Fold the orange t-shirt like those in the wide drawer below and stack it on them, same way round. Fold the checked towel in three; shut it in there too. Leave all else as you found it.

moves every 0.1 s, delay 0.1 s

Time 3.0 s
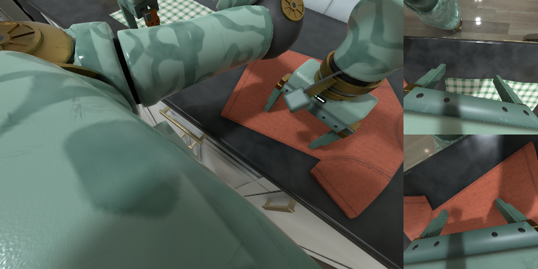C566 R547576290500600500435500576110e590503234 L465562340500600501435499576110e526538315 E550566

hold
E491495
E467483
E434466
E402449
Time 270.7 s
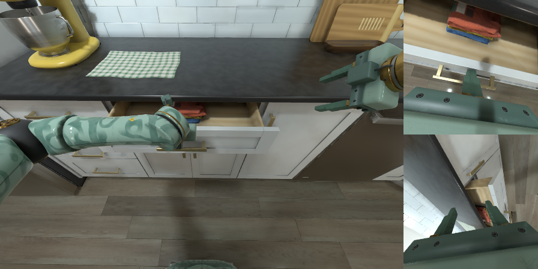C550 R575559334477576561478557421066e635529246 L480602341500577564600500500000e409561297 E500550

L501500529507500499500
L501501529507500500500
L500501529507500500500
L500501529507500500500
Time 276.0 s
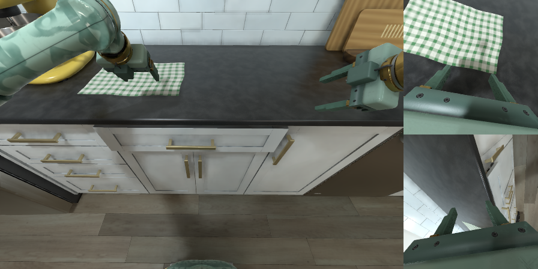C550 R575559334477576561478557421066e634529246 L451564362500582557600500500088e393540292 E500550

B514504500
B511503500
B508502500
B505502500
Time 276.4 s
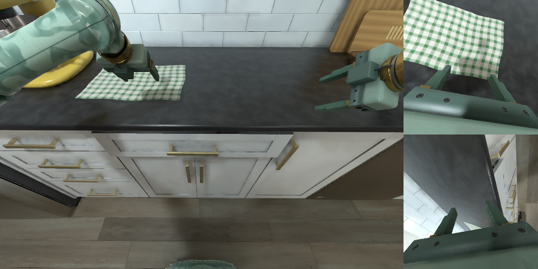C550 R575559334477576561478557421066e635529246 L451564362500582557600500500088e393540292 E500550

hold
hold
hold
hold
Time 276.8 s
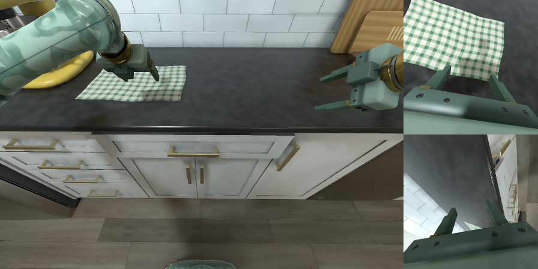C550 R575559334477576561478557421066e634529246 L451564362500582557600500500088e393540292 E500550

hold
L487503508498500500504
L475506517496500500509
L470508520495500500500
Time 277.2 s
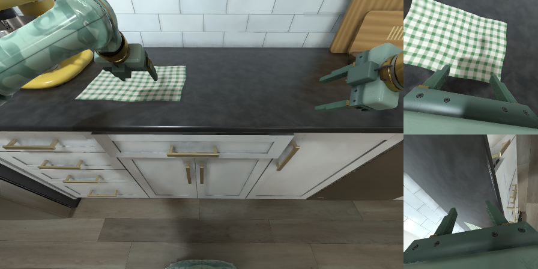C550 R575559334477576561478557421066e634529246 L445565366500584555600500500097e393541292 E500550

L469508519495500500504
L471507518496500500500
L471507519496499500505
L471507520496499500500
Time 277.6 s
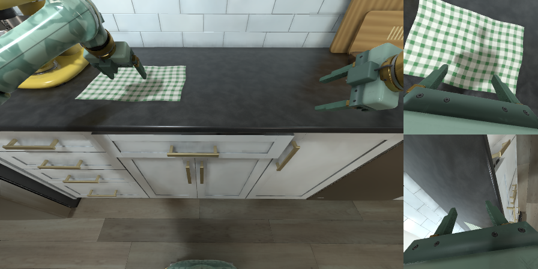C550 R575559334477576561478557421066e635529246 L432569375500588548600500500106e393542292 E500550

L471507520496500500504
L471507519496500500500
L472507518496500501500
L480509513497500501500
